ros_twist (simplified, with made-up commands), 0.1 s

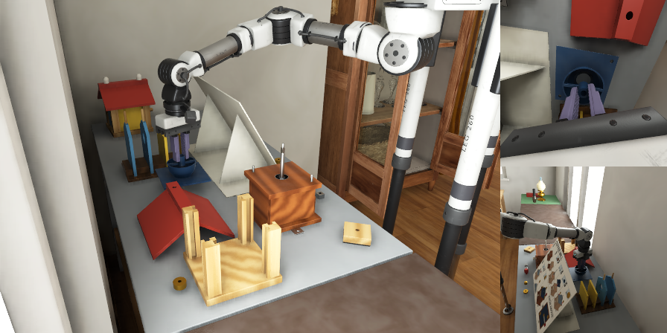R 802 -51 870, 1 0 -100, 76 65 0, 18. Base. Camera 690 932 1288, -7 -90 -42, -100 8 0

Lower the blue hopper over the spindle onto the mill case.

twist: {linear: {x: -0.008, y: 0.050, z: 0.209}, angular: {x: -0.02, y: -0.01, z: 0.09}}
gripper: {position: 0.000}
cmd_vel: {linear: {x: 0.000, y: 0.000}, angular: {z: 0.00}}
